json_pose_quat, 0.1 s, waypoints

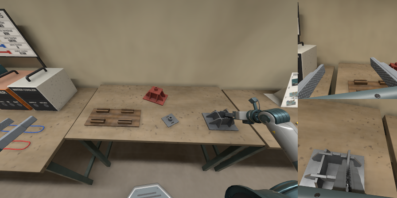R 505 -616 79, 64 -10 -76, -15 -99 0, 6. L 425 484 300, 97 -22 -7, -20 -95 23, 128. Base. Camera 134 -11 637, 73 -8 -68, -11 -99 0
{"right": {"position": [0.505, -0.616, 0.079], "rotation": [0.027, 0.935, -0.069, 0.346], "gripper": 0.006}, "left": {"position": [0.425, 0.484, 0.300], "rotation": [0.151, 0.731, 0.003, 0.665], "gripper": 0.128}, "base": [0.000, 0.000, 0.000]}

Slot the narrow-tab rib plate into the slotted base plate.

{"right": {"position": [0.504, -0.616, 0.072], "rotation": [0.025, 0.936, -0.068, 0.345], "gripper": 0.000}, "left": {"position": [0.425, 0.484, 0.299], "rotation": [0.154, 0.731, 0.003, 0.665]}, "base": [0.000, -0.001, 0.000]}
